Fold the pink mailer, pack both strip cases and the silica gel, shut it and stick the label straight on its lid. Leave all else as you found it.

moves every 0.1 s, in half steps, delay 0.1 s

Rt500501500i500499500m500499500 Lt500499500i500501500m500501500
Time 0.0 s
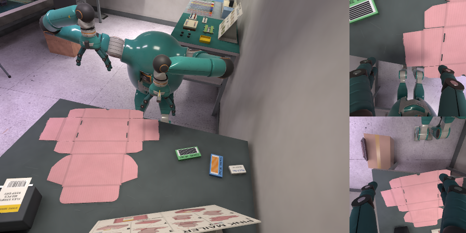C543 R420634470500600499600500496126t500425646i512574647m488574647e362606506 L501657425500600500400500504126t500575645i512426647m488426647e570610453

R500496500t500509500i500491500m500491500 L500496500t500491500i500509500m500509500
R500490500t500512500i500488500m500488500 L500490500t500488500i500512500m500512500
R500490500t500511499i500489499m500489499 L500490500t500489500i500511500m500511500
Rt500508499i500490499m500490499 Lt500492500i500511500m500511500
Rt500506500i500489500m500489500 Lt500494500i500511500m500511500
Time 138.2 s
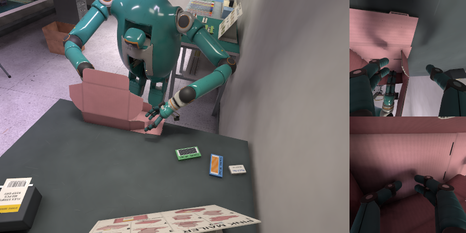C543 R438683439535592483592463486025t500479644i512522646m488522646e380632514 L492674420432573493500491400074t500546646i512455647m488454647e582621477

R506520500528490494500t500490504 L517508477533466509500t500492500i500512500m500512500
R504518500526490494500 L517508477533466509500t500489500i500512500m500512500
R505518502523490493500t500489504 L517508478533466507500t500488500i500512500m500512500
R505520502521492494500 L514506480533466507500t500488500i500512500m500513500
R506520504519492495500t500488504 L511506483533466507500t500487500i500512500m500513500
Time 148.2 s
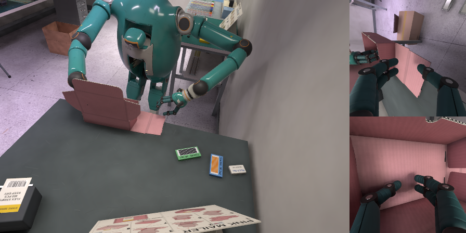C543 R438683437539591514592463486027t500478645i512522646m488522646e397622501 L506677448428569500569572500040t500529646i512472647m488472647e600602493

L560552511497478525500e528570584
L544574509498484518500e510604577
L526592505e489608549
L506574500e482574520
L498538501
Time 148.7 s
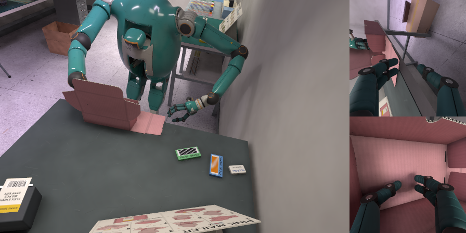C543 R438683437538591514592463486027t500478645i512522646m488522646e396622501 L522692450416552484552585510040t500529646i512472647m488472647e604620511

hold
L501502502
hold
L490508497
L472518494
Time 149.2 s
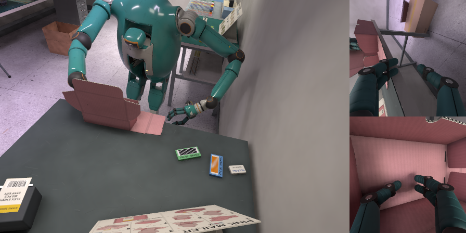C543 R438683437539591514592463486027t500478645i512522646m488522646e397622501 L522697451417553484552585510040t500529646i512472647m488472647e603624512

L460524490
L457526489
L469502491499500503500
L478468493500502504500m500496501
L495436493494514507500e511470489
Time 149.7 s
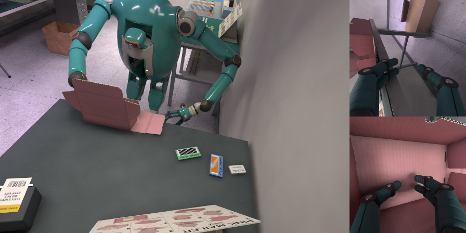C543 R438683437538591514592463486027t500478645i512522646m488522646e397622501 L514701449416552484551586509039t500529646i512472647m488474646e599630509

L495418491486532509500e506468476
Rt500490503 L479410489482542509500
L460408490484540504500
L441414492493534498500m500498500
L431422492501528491500
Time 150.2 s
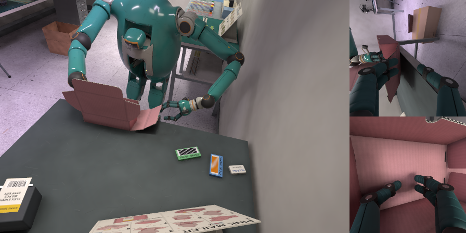C543 R438683437539591514592463486027t500478645i512522646m488522646e397622501 L508680447411545501545588487040t500529646i512472647m488473647e599622502

L425436494507516485500e473456429
L425452501512500481500
L432466507511492483500
Rt500489504 L439478508508492486500
L448488503506496489500
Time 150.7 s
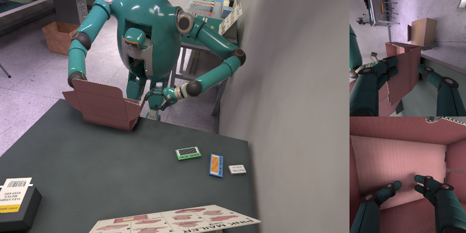C543 R438683438539591514592463486027t500478645i512522646m488522646e397622501 L490664447418556513554583487040t500529646i512472647m488472646e593612486

L455494500503498490500
L458504497499500492500
L459514494499500492500
L466522489499500485500
L473528485497500475500i500499500
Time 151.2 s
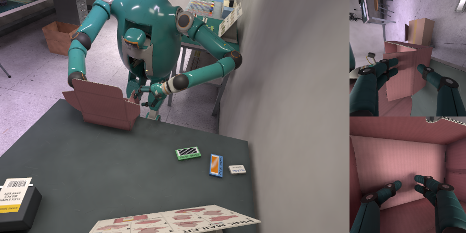C543 R438683437538591514592463486026t500478645i512522646m488522646e397622501 L477664448423563513562578489040t500529646i512472647m488471646e585612477

L476530481494500462500e446478448
L479532478491500448500i500500499
Rt500489503 L484526476489498444500m500501500
L494520479491498448500
L502516482493498453500
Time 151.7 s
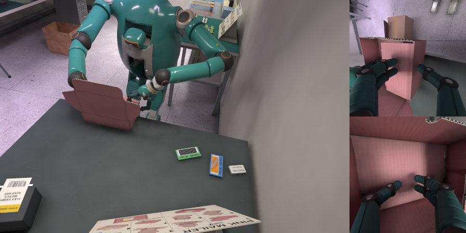C543 R438683437539591514592463486026t500478645i512522646m488522646e397622501 L472671443451587508585550485042t500529646i512471646m488470647e570608464

L504514483493498460500i500502500m500502500
L505516485495500465500
L506520489496500467500m500503500
L509522490494500468500i500503501
L511520489494500468500m500504500
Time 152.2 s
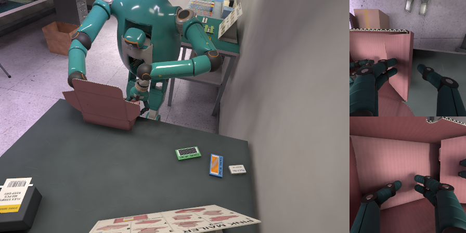C543 R438683438539591514592463486026t500479645i512522646m488522646e397622501 L473674440481598503597519483042t500529646i512470646m488470647e554605456

L510516492496498478500i500504501
Rt500488503 L507512495498498490500i500504500m500504500
hold
Li500504499
Lt500499500
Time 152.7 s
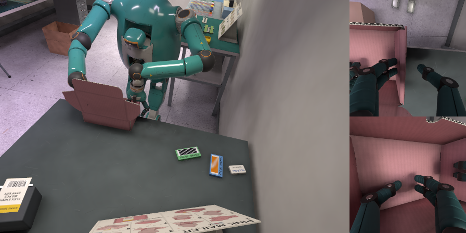C543 R438683438539591514592463486026t500478645i512522646m488522646e397622501 L475677438499600499599501484041t500529646i512471647m488471647e547605454

L504508499500500494500t500495500i500502500m500502500
L503512497499500487500i500501500m500501500
L501516497501500485500t500495500
L497518499499500485500t500495500
L498520501499500487500t500495500i500501500m500501500
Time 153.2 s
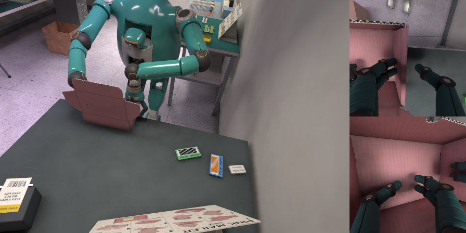C543 R438683438539591514592463486026t500478645i512522646m488522646e397622501 L474678438507600498598493484037t500524646i512470647m488470647e543605453

L498518501500498489500t500495500
L496516501t500495500
L496514501500500496500t500495500
L496512501t500495500
L496508501t500495500
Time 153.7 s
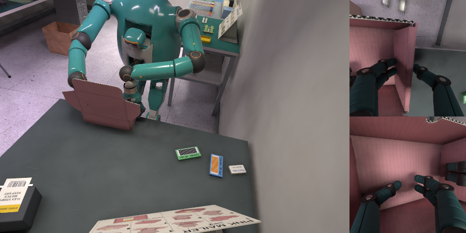C543 R438683438539591514592463486026t500478645i512522646m488522646e397622501 L473681438514599497598486485030t500517646i512469647m488470647e537607452

L496506501t500495500
Lt500495500
R504514509495504498500 Lt500499500
R501500515484508498500 Lt500488494i500512497m500511497
R499488520478510498500 Lt500477487i500521494m500521494
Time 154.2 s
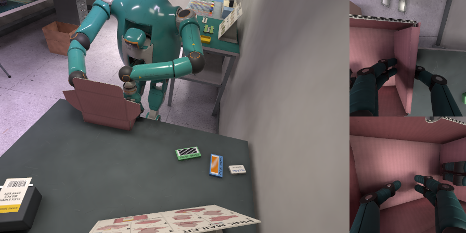C543 R438682438539592510592463486028t500477645i512522646m488522646e395623502 L473682438514599497598486484024t500511646i512470647m488470647e536607452

R495476521474512499500 L500502500t500471481i500527491m500527491
R491454527472514500500t500497501 L500504500499500492500i500525492m500525492
R486434535472512500500t500507498 L498508501497500482500t500472482i500524492m500524492
R478422545475510501500t500509498 L494512502497500475500t500479488
R474420549482508503500 L494514502496500474500t500479487
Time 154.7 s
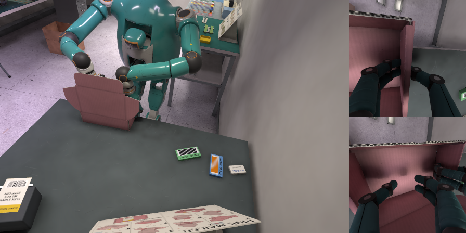C543 R436670445538591482590460486033t500471647i512522646m488522646e375629516 L473682438522598496596478485005t500502641i512480644m488480644e533607452

R452440548492504507500t500504499 L494514502496500474500
R430468546501502515500 L497518503496500474500
R414486544507500519500 L499518503500500483500t500476484m500517494
R415488541507498519500
R444492528505498513500 L503516501501500497500t500475483i500515495m500515495
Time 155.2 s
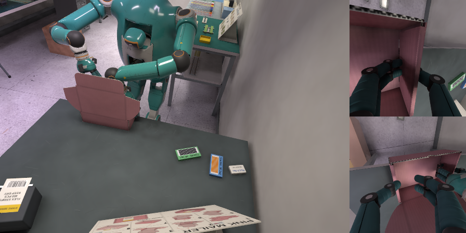C543 R419658458526594477594470484028t500477646i512522646m488522646e359623526 L472682438539592493591460486005t500504643i512482644m488482644e520608452

R480498510
R497502499503500501500
hold
hold
B507502504
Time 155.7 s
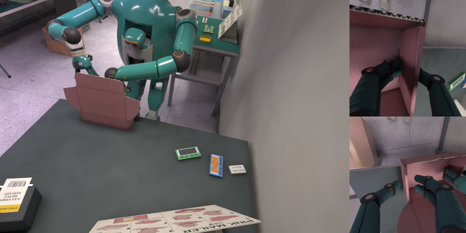C543 R414657460523595479595474484028t500477646i512522646m488522646e356621529 L472682438539592493591460486005t500504643i512482644m488482644e520608452

B519507511
B533512520
B545517526
B553520531
B555521533
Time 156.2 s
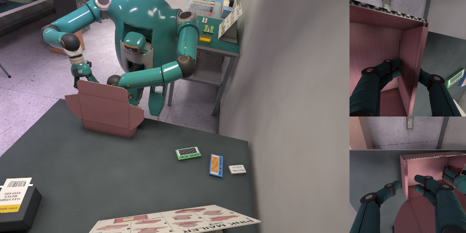C543 R420657440524595480596474490028t500477646i512522646m488522646e357621510 L479683422539592495591460491006t500504643i512482644m488481644e525608442

B553520532
Li500517494m500519494 B547518528
B537514522
B524509514
hold
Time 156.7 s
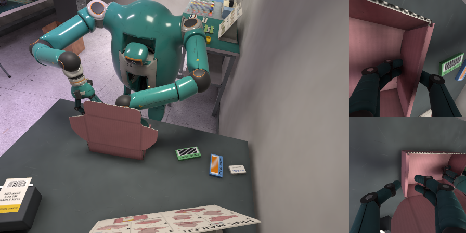C543 R433657408526595483597474500028t500477646i512522646m488522646e364621469 L493683396539592500592461500006t500504643i512483644m488480644e538608419

hold
hold
hold
hold
hold
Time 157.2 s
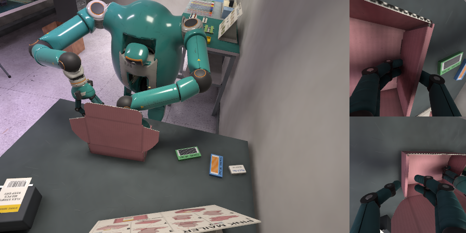C543 R434657408526595483597474501028t500477646i512522646m488522646e365621466 L494683395539592500592461501006t500504643i512483644m488480644e539608418

hold
hold
R487500496503504504500t500492500i500509500m500509500 L506500501500500512500
R474498493503506506500t500483500i500517500m500517500 L513498502501498524500
R468496492504508507500t500476500i500524500m500524500 L513496502502498530500
R468498494505508507500t500479500i500521500m500521500 L506492499500500529500
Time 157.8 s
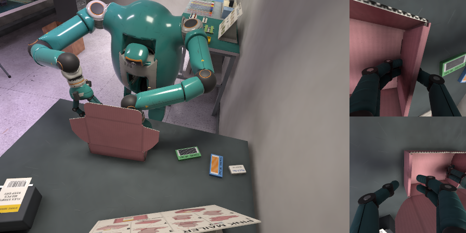C543 R431657407523596484597476498043t500469646i512529647m488529647e364620466 L495682395531595500595469501005t500503643i512482644m488480645e546608418

R466500494506508509500m500513500 L491494483500504520500t500478485i500518493m500521492
R466502492506508509500 L475498468500510510500
R468502492504508507500 L466502460500514502500
R468500494504508507500 L466502460500514500500
R468500494505508507500 L466502460500514500500
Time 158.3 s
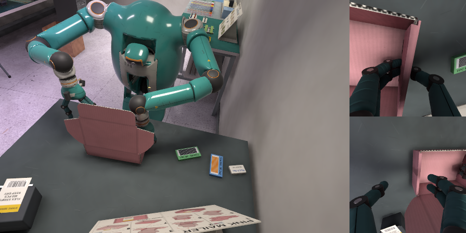C543 R422656405515598486598483490083t500449646i512550647m488549647e363617466 L491681390515599499599485494004t500501642i512482644m488479645e550608419

R468500494505510507500 L468500460500514500500
R468500494505510507500 L466502462500512498500
R470500494504508507500 L468502463498512498500t500480486i500519492
R481500496 L479502478498508500500
hold
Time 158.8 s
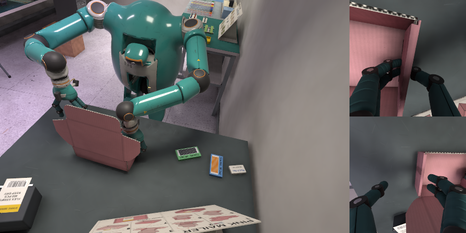C543 R413656403508599489598490481084t500449646i512550647m488549647e362614466 L482681379516599498597484482004t500501642i512482644m488479645e536608417

hold
R500502500
hold
Lt500480487m500522491
R500502502
hold
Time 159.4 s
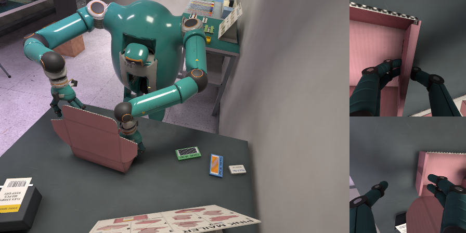C543 R412656403507599489598491481084t500449646i512550647m488549647e362614466 L481681378515599497597485481004t500501642i512482644m488479645e535608417

R500502502
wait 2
Lt500481488
L496502501500502500500t500490494i500510496m500512496
L487504498500506500500t500499500i500501500m500501500
L485504497501508504500t500501500i500499500m500498500
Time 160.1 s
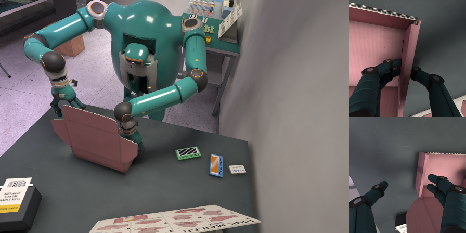C543 R412656403507599489598491481084t500449646i512550647m488549647e361614466 L481681378515599497597485480004t500502642i512482644m488479645e535608417

L491500498502510510500t500502500i500497500m500497500
L500492500502510512500t500503500i500497500m500496500
L502478502502512512500t500510500i500495500m500495500
L504460501505510515500t500516502i500494501m500497501
L506444499508506521500t500514502i500497501m500500501
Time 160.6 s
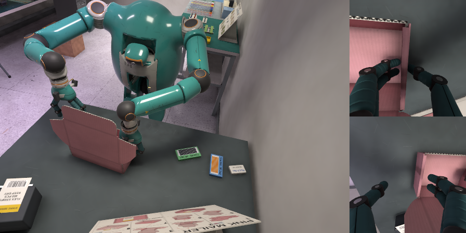C543 R412656403507599489598491481084t500449646i512550647m488549647e361614466 L479679378506600498595494470018t500510643i512476645m488474646e538608417

L504436499510502531500t500509502i500501501m500503501e553478502
L500434500515500544500t500505501i500504501m500505500e563486508
L491442504519500553500i500504501m500504500
L477462509520500559500
L473490507519500555500
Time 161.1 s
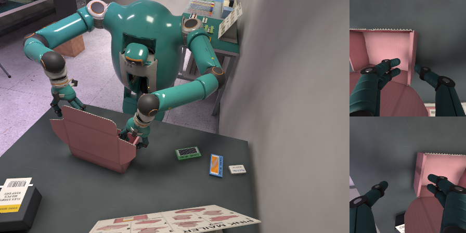C543 R412656403507599489598491481084t500449646i512550647m488549647e361614466 L477662379469594510590533471028t500522645i512477647m488477646e552605419

L486514503515500544500
L494526501508500529500
L500528500
L500524500
L500522500
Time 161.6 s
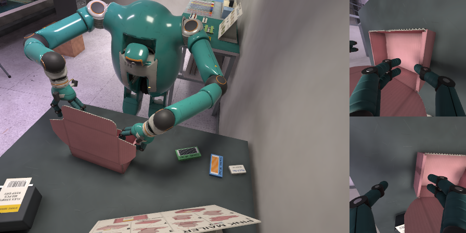C543 R413656403507599489598491481084t500449646i512550647m488549647e361614466 L474665380444581518577559475027t500522645i512478647m488478646e558616423

L500520500t500504502
Lt500507503
L498514502t500510504
Lt500512504
Lt500513505
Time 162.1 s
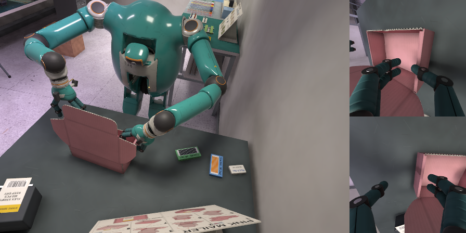C543 R413656403507599490598491481084t500449646i512550647m488549647e362614466 L474667380444581518577559475021t500516643i512478647m488478646e558617423

Lt500515505
Lt500516505
Lt500517505
Lt500518505
Lt500519504
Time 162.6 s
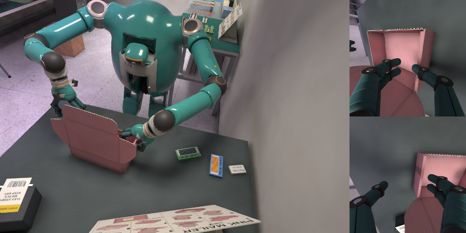C543 R412656403507599490598491481084t500449646i512550647m488549647e362614466 L474667380444581518577559475023t500517644i512478647m488478646e558616423

Lt500520504
L500518500t500520504
Lt500521504
L504500499t500531502i500492500m500492500
L508472498t500542500i500483500m500483500
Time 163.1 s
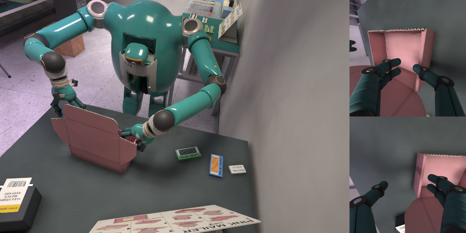C543 R412656404507599490598491481084t500449646i512550647m488549647e362614466 L474666380444581518577559475025t500520644i512478647m488478646e558616423

L529470502505482495500t500551495i500476500m500476500
L557490509512454487500t500544491i500479500m500479500e567478519
L572506514517436484500t500517496e581474529
L574510516519430484500t500491502i500494499
L572512514519430482500t500478505
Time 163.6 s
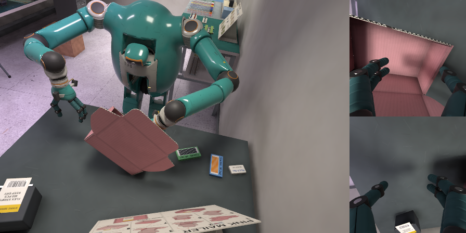C543 R413656403507599489598491481084t500449646i512550647m488549647e361614466 L486663381447585506585552508106t500574640i512451647m488452647e570611427

L572514514519430482500t500481504
L572514514519430482500t500489502
L574514514521430482500t500495501
L572512512521430482500
L572514512519430482500
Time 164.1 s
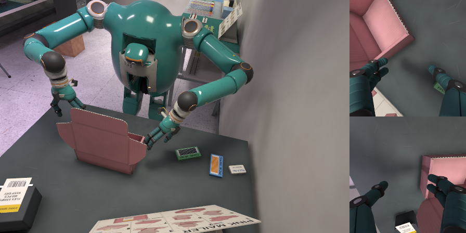C543 R412656403507599489598491481084t500449646i512550647m488549647e361614466 L506666385464593492567532567085t500552646i512450646m488451647e585605435

L572512512519430482500
L572512512519430482500
R500502500 L574514512519430482500
L574514512519430482500e510482508
L571514510518430480500
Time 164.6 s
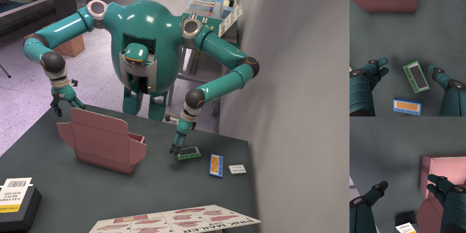C543 R412656403507599489598491481084t500449646i512550647m488549647e361614466 L526669388486599492514510598084t500552646i512450646m488451647e591600439

L571512508518430480500
L553510508514448487500
L525504503507476495500
hold
hold
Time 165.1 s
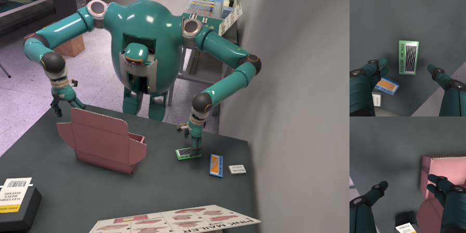C543 R412656403507599489598491481084t500449646i512550647m488549647e362614466 L539671390500600500472500596084t500552646i512450646m488451647e592598441

hold
hold
L503528504t500496500i500505500m500505500
L505552505
L505560503i500506500m500505500
L500550500t500497500i500505500m500505500
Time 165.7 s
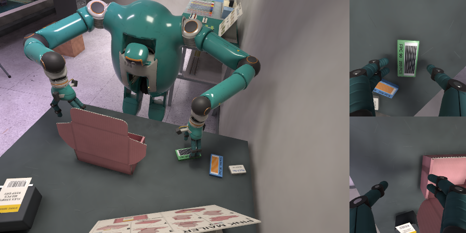C543 R412656403507599489598491481084t500449646i512550647m488549647e361614466 L540677390500600500472500596078t500549646i512453646m488454647e592600441

L500538500i500505500m500505500
L500524500t500497500i500505500m500505500
L500512500t500497500i500505500m500505500
Lt500497500i500505500m500505500
L500502500t500495500i500505500m500505500
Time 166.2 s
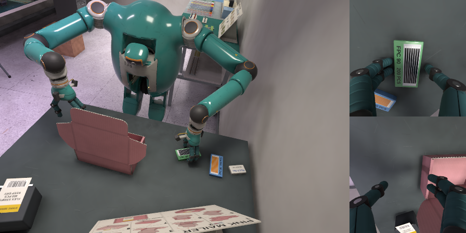C543 R412656403507599489598491481084t500449646i512550647m488549647e362614466 L540686390500600500472500596068t500545646i512460646m488460647e591605440

Lt500495500i500505500m500505500
Lt500495500i500505500m500505500
Lt500495500i500505500m500505500
Lt500495500i500505500m500505500
Lt500499500i500500501m500501500
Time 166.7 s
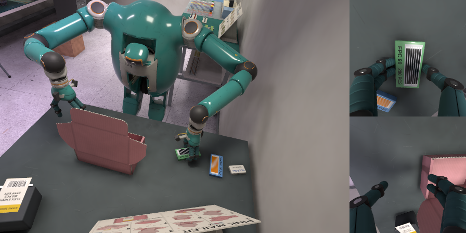C543 R412656403507599489598491481084t500449646i512550647m488549647e362614466 L540686390500600500472500596054t500538646i512467647m488467647e591605440

Lt500488498i500509498m500509498
Lt500475493i500519495m500519495
Lt500466488i500527492m500527492
hold
Lt500466489i500527492m500528492
hold
L500498500
L500496500
hold
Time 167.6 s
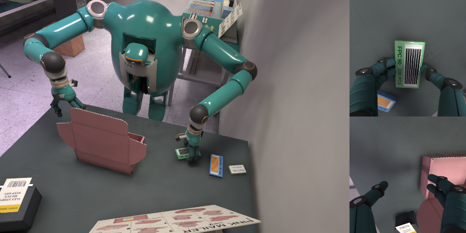C543 R412656403507599489598491481084t500449646i512550647m488549647e362614466 L540686390500600500472500596050t500535645i512468646m488468646e591605440

hold
hold
L500472500
L498444500500502500500
L485436497500516500500
L471448496500534500500
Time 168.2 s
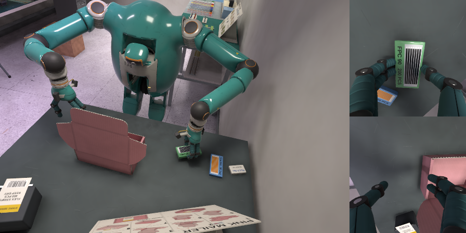C543 R412656403507599489598491481084t500449646i512550647m488549647e362614466 L540680390500600500473500596050t500535645i512468646m488468646e592602441

L451462491500554498500e474486472
L439470490500570498500
L430474487502580500500
L432474487500580500500
L432476487500578500500
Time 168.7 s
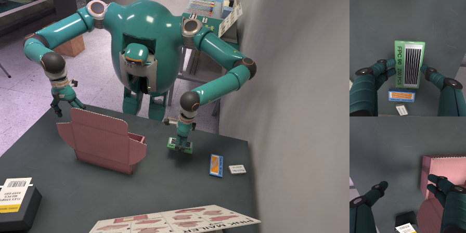C543 R412656403507599490598491481084t500449646i512550647m488549647e361614466 L526669388500600500525500597050t500535645i512468646m488469646e585599434

L433476489500578500500
L432474487500580500500
L432474487500580500500e447490470
L429478490498576500500e441488471
L421482493498568500500e437494472
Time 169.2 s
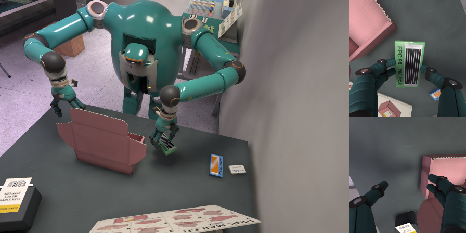C543 R412656403507599490598491481084t500449646i512550647m488549647e361614466 L508663384500600501584500555050t500535645i512468646m488469646e571599425

L407490502500556500500e425502470
L392500509500546498500e411508471
L384500511498540500500e404506476
L384500513498536500500e401502483
L385502515500536500500
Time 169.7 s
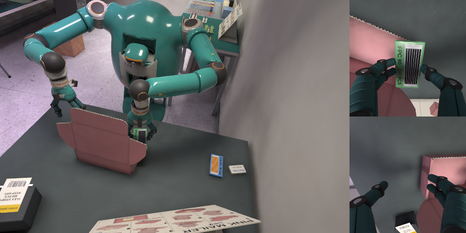C543 R412656403507599489598491481084t500449646i512550647m488549647e361614466 L482660385500600500600500507050t500535645i512468646m488469646e549599418

L388506512500536500500
L400520508498530500500
L415536504498520500500
L439556500500510502500
L462568495
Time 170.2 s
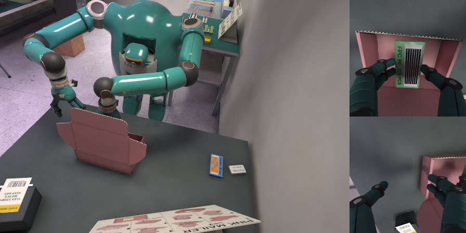C543 R412656403507599490598491481084t500449646i512550647m488549647e362614466 L454665388501600500598499479050t500535645i512468646m488469646e523602417

L481576496
L491570498498500500500
L498554498
L500532500
L500514500
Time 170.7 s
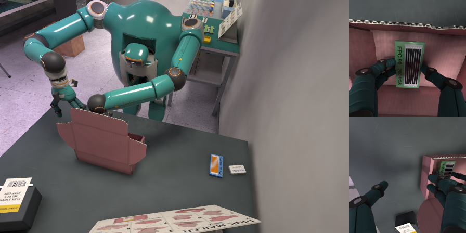C543 R412656403507599490598491481084t500449646i512550647m488549647e361614466 L449682387500600500597500477050t500535645i512468646m488469646e514611421

L500506500
L500502500
hold
L500500500
hold
L500500500t500474493i500521495m500521495
Lt500491499i500507499m500507499
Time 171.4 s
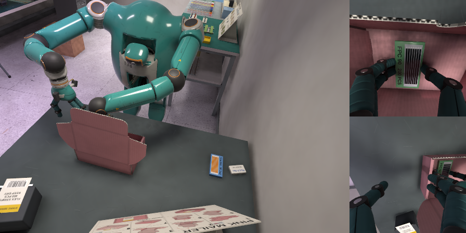C543 R412656403507599490598491481084t500449646i512550647m488549647e361614466 L449685387500600500597500477050t500535645i512468646m488468647e514612421

Lt500501500i500499500m500499500
L500500500t500502500i500498500m500498500
Lt500503500i500497500m500497500
Lt500503500i500496500m500496500
Lt500509500i500490500m500490500
Lt500506500
hold
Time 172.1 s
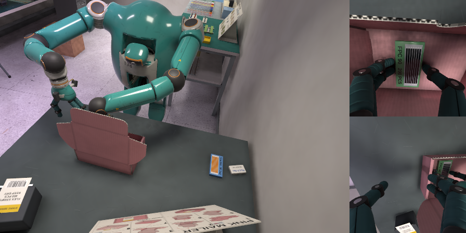C543 R412656403507599490598491481084t500449646i512550647m488549647e361614466 L449685387500600500597500477062t500541645i512462647m488462647e514612421

hold
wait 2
L500498500
L500494500
L500486500e503486495
L500468500
